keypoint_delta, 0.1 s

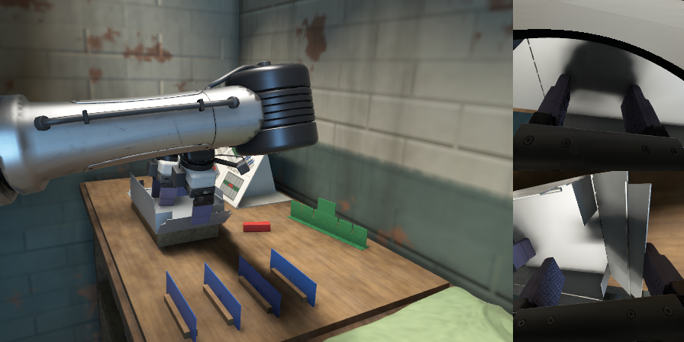R -130 291 806, -14 96 26, 46 29 -84, 94. L -236 338 979, -14 99 -7, 47 0 -88, 64. Camera 1203, 1 26 97, 100 -3 0

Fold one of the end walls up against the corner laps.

R489484516501500500501500500 L499515499498499494494499502
